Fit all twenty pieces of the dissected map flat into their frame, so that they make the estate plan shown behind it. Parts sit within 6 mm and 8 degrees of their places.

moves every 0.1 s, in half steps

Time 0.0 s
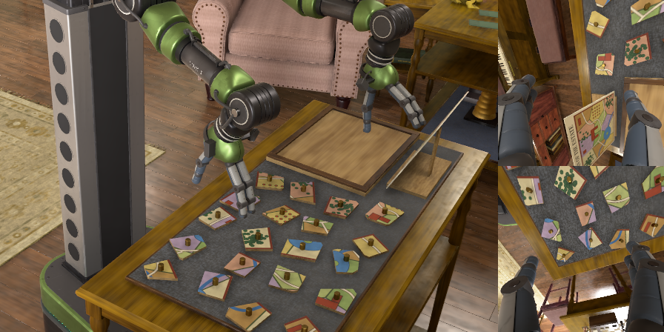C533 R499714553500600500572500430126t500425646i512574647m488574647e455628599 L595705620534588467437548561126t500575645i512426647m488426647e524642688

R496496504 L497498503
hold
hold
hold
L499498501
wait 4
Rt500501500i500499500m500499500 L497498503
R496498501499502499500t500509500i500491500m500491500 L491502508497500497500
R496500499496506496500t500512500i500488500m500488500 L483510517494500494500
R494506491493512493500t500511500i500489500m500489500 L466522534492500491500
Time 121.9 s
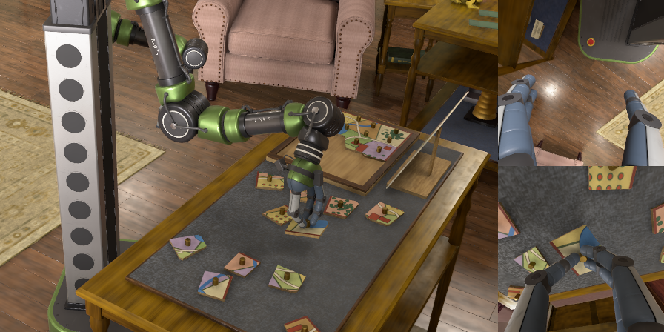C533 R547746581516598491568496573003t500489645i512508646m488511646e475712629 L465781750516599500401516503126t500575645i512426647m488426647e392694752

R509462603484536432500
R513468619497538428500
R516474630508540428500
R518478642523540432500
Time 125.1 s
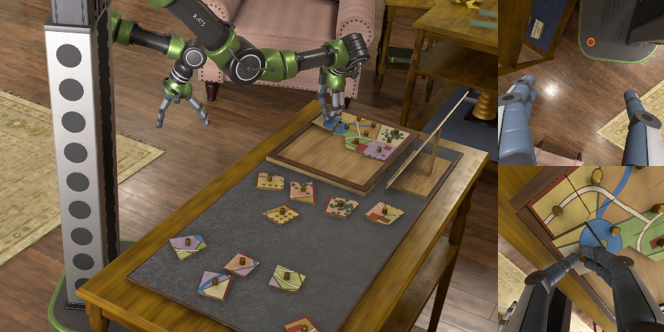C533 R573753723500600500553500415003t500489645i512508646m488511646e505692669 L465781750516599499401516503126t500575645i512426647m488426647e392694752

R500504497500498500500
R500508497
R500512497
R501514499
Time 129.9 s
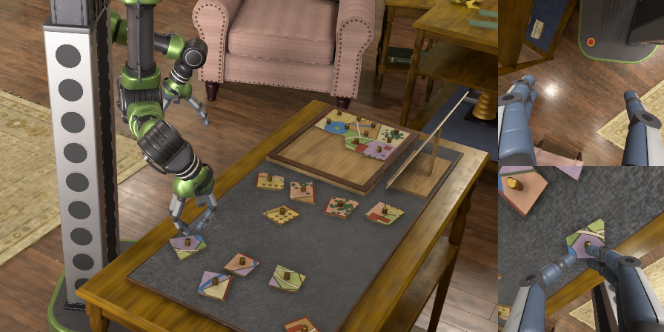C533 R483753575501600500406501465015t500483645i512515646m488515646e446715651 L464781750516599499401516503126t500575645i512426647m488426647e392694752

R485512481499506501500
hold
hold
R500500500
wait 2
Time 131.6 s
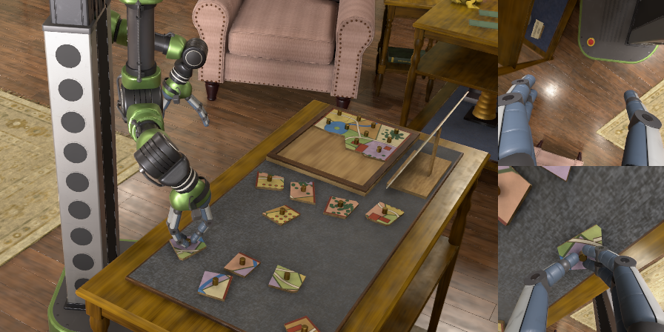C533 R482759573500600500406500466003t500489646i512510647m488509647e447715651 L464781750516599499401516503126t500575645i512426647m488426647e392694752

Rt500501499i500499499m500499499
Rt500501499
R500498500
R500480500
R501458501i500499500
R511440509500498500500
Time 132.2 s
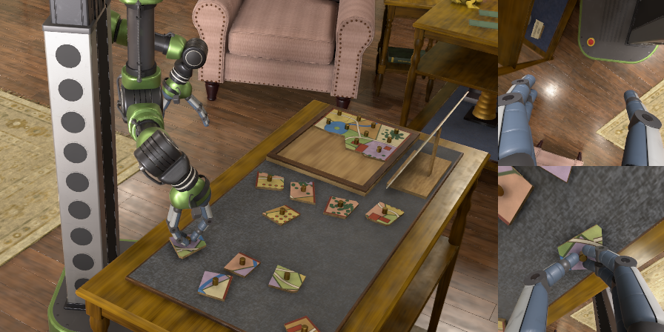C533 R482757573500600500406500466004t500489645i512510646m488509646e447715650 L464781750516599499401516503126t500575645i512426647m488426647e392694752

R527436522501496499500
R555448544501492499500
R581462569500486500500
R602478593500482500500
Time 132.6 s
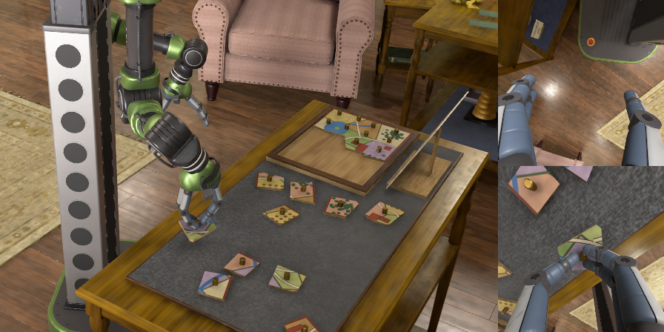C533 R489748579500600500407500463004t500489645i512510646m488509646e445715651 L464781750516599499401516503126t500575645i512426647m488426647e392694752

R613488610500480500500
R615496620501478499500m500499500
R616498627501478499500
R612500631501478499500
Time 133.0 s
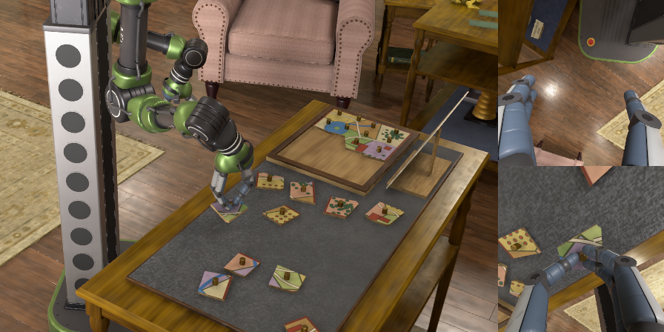C533 R507747597499600499412499452004t500489645i512510646m488509646e439715652 L464781750516599499401516503126t500575645i512426647m488426647e392694752

R609498634501478499500
R605498638501476499500
R602498641501476499500
R599500644503476497500
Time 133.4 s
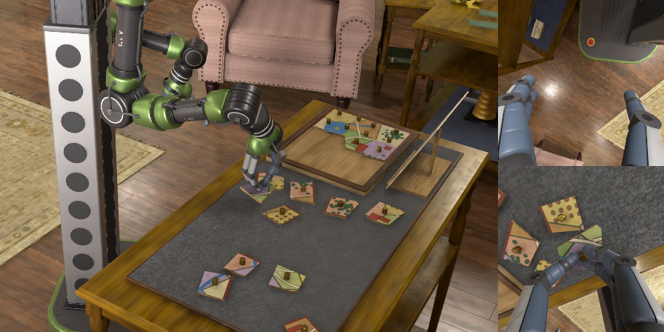C533 R524747618499600499419499442004t500489645i512510646m488509646e437715646 L464781750516599499401516503126t500575645i512426647m488426647e392694752

R596500644503478497500
R595498645503478497500
R593498647501478499500
R592498648501476499500
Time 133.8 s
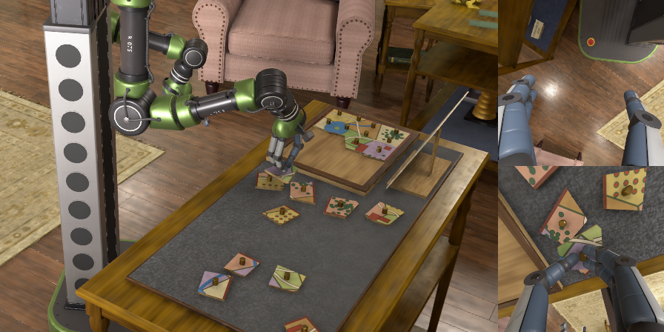C533 R539747641500600500427499432004t500489645i512510646m488509646e445716641 L464781750516599499401516503126t500575645i512426647m488426647e392694752

R592498648501476499500
R590498649501476499500
R592498648501478499500
R592498648501478499500
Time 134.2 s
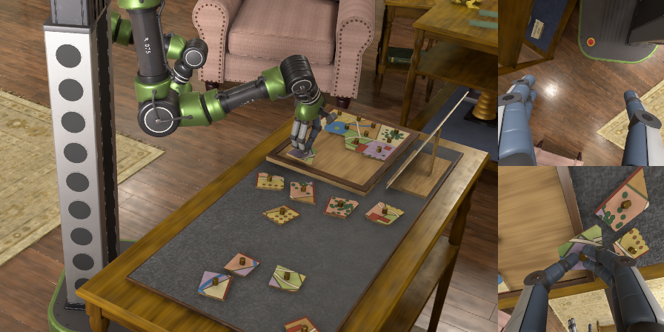C533 R553746665500600499436499423004t500489645i512510646m488509646e460715641 L465781750516599499401516503126t500575645i512426647m488426647e392694752

R593500647501478499500
R592502642501478499500
R589508634501478499500
R575518611501482499500
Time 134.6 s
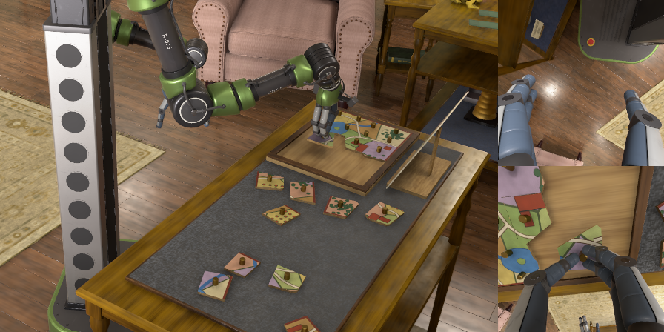C533 R568747687500600499446499416004t500489645i512510646m488509646e478711649 L465781750516599499401516503126t500575645i512426647m488426647e392694752

R560528584501486499500
R538530553
R520528526
R508518509501498499500
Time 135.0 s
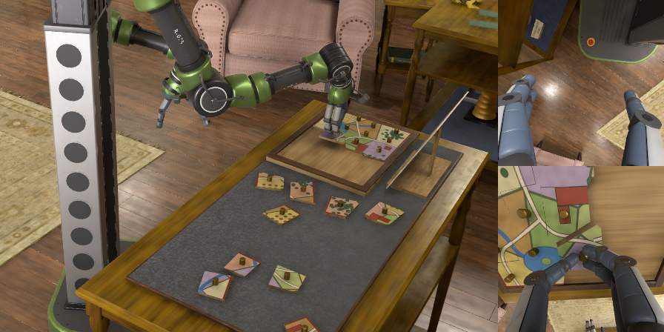C533 R576752699500600500451499413004t500489645i512510646m488509646e487707654 L465781750516599499401516503126t500575645i512426647m488426647e392694752

hold
hold
hold
hold
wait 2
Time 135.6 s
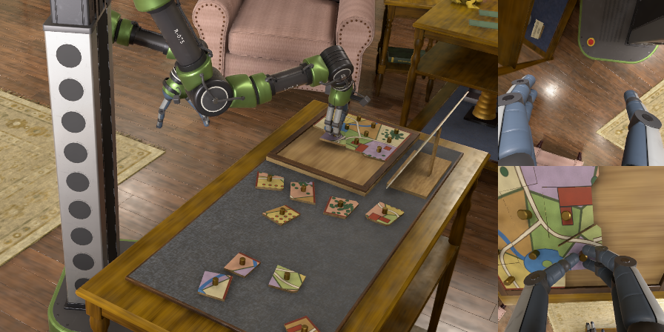C533 R576753699500600500452500413004t500489645i512510646m488509646e487707654 L465781750516599499401516503126t500575645i512426647m488426647e392694752

R496498499
hold
R496498499
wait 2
R496500499
R496502499
R496508499500498500500
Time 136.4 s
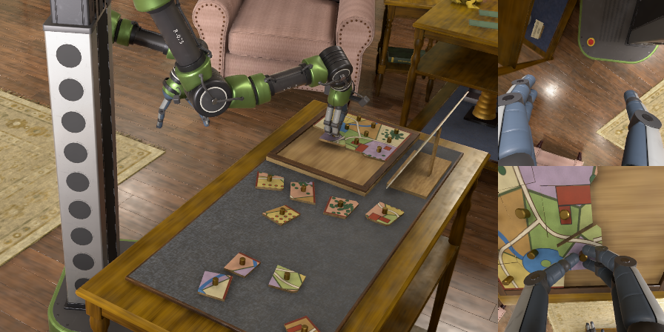C533 R576753699500600500452500413004t500489645i512510646m488509646e487707654 L465781750516599499401516503126t500575645i512426647m488426647e392694752

R499512499
R501514501
R504512504
R504510504
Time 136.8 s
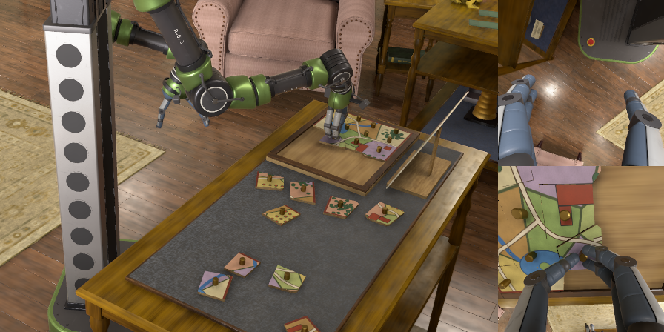C533 R576755699500600500452500412004t500489645i512510646m488509646e487707654 L465781750516599499401516503126t500575645i512426647m488426647e392694752

R501508501
R500506500t500501500i500499500m500499500
Rt500499500i500501500m500501500
Rt500497500i500503500m500503500
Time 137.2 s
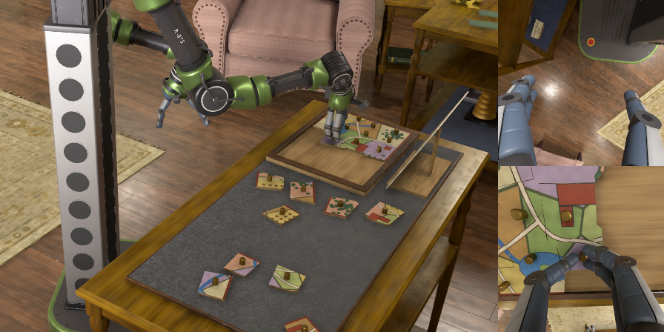C533 R576756699500600500452500412005t500488645i512511646m488510647e487707654 L465781750516599499401516503126t500575645i512426647m488426647e392694752

Rt500496500i500504500m500504500
Ri500504500m500504500
Rt500498500m500504500
hold
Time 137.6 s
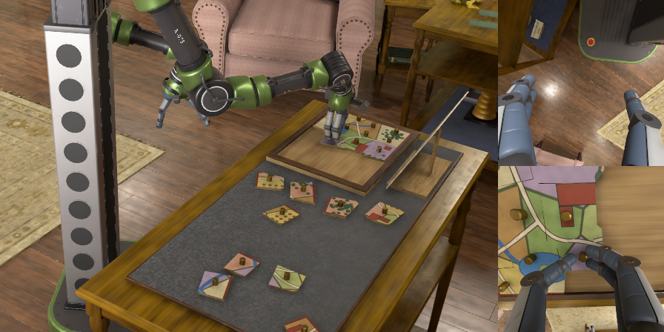C533 R577757699500600500452500412013t500485645i512515646m488514647e487707654 L465781750516599499401516503126t500575645i512426647m488426647e392694752

R497496500t500499500
R497482500
R497466497500502500500
R492454486500506500500
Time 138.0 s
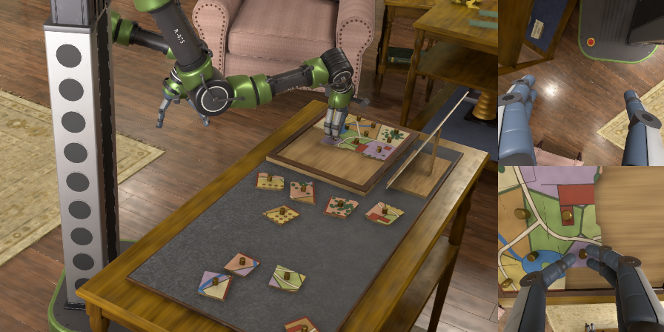C533 R576754699500600500452500412014t500484645i512515646m488515647e487707654 L465781750516599499401516503126t500575645i512426647m488426647e392694752

R483450469500512500500
R467460437500522500500
R452472405500532500500
R438486376500542500500
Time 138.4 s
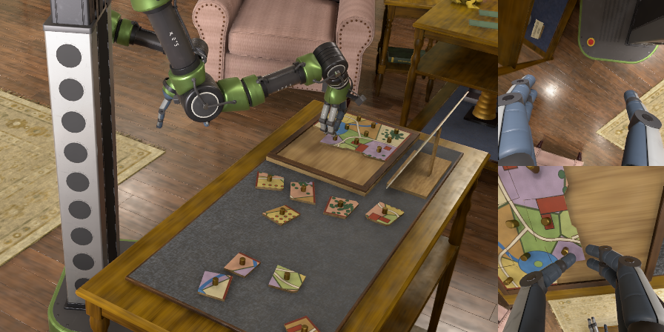C533 R572748689500600500441500419015t500484645i512515646m488515647e482709651 L465781750516599499401516503126t500575645i512426647m488426647e392694752

R428494358500550500500
R424498351500554500500
R421500348499556501500
R422500346499556501500
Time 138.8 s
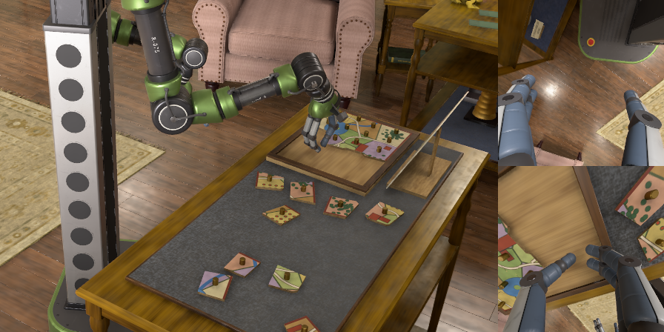C533 R560748665500600501420501439015t500484645i512515646m488515647e466715643 L465781750516599499401516503126t500575645i512426647m488426647e392694752

R422500346499554501500
R424500348497554500500
R424502348497554500500
R422502346497556500500
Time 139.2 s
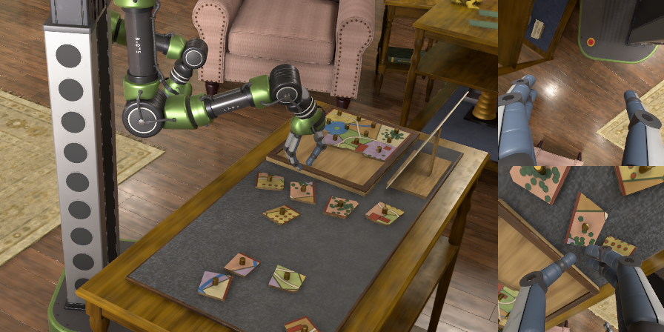C533 R548748641500600501406501466015t500484645i512515646m488515647e450716640 L465781750516599499401516503126t500575645i512426647m488426647e392694752

R422502346499556501500
R422502346499556501500
R422502346499556501500
R422504346499554501500
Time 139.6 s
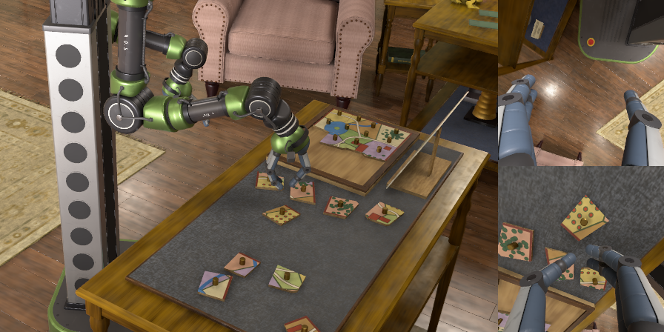C533 R536748617500600501400500496015t500484645i512515646m488515647e441716643 L464781750516599499401516503126t500575645i512426647m488426647e392694752

R422504346499554501500
R424502345497554500500
R424502345496556501500
R424502345496556501500
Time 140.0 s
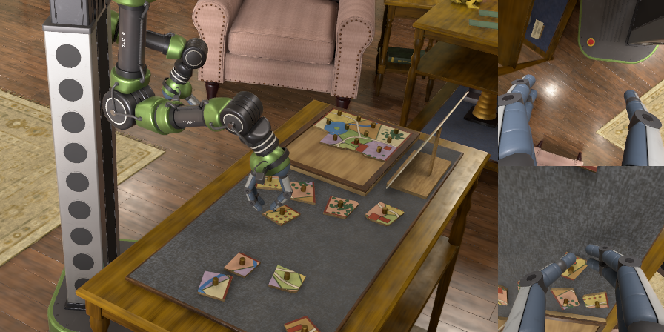C533 R524748592501600501403500526015t500484645i512515646m488515647e440715646 L464781750516599499401516503126t500575645i512426647m488426647e392694752

R424502345497556503500
R424502345499556501500
R425504344499556501500
R424506345499554501500
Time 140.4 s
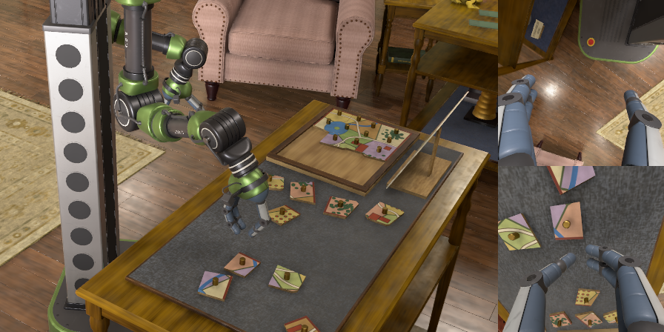C533 R512749568501600501416500554015t500484645i512515646m488515647e446716644 L464781750516599499401516503126t500575645i512426647m488426647e392694752

R425510346499554501500
R429516356499550501500
R438522373499544501500
R454522408499532501500
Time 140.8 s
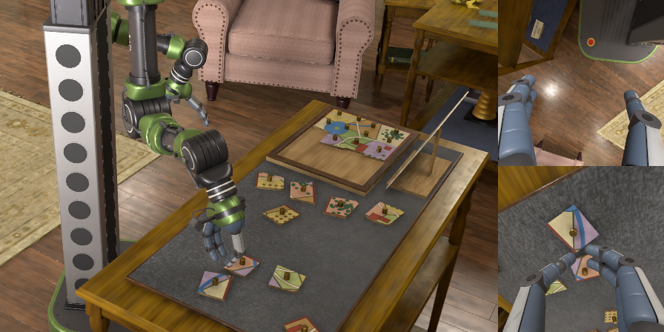C533 R501751546500600501434500575015t500484645i512515646m488515647e452716635 L464781750516599499401516503126t500575645i512426647m488426647e392694752

R471520439497520503500
R486512469
R494506486497504500500
hold
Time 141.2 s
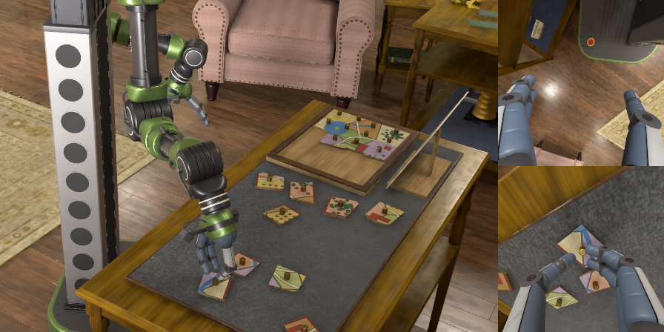C533 R499754540500600500438500579015t500484645i512515646m488515647e453715631 L464781750516599499401516503126t500575645i512426647m488426647e392694752

hold
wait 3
R500500503
R501500504
hold
